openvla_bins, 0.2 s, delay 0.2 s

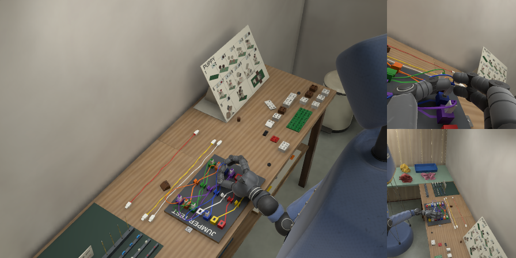R 126 142 1835, -57 -54 61, 71 -70 4, 4, tips 0 -13 159, 15 11 159, -15 15 161. Base. Camera 1445, -1 -72 -69

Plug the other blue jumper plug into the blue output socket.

128 128 128 128 128 128 0 128 128 128 128 129 128 128 128 128 128 128 128
